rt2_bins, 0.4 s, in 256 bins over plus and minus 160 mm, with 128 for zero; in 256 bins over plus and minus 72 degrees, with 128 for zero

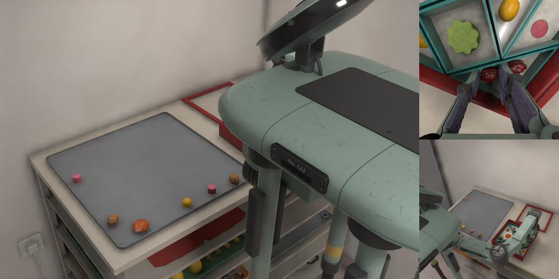R 616 -408 36, 0 0 -100, 89 46 0, 30. Base. Camera -371 615 868, 68 -49 -55, -59 -81 -1

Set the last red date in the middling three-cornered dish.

0 128 128 126 128 128 128 159 128 128 128
